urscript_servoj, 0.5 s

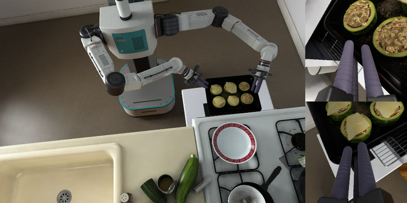R joints 87 -18 72 98 10 60 28, 358 434 760, 37 73 -57, 85 -2 52, 16. L joints 129 122 59 85 95 78 -113, 434 725 760, 71 -34 -62, -61 -73 -31, 20. Torso joints 583. Camera 1073 192 2134, -42 -7 -90, 8 99 -11
servoj([1.5203, -0.3202, 1.2608, 1.7109, 0.1756, 1.0511, 0.4872]) # right
rq_move(220) # right
servoj([2.2574, 2.1362, 1.0248, 1.4761, 1.6538, 1.3601, -1.9703]) # left
rq_move(210) # left
set_torso([0.583])

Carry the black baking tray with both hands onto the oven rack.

servoj([1.5384, -0.3182, 1.2680, 1.7182, 0.1921, 1.0466, 0.4744]) # right
rq_move(255) # right
servoj([2.2499, 2.1418, 1.0429, 1.4955, 1.6421, 1.3566, -1.9683]) # left
rq_move(229) # left
set_torso([0.529])
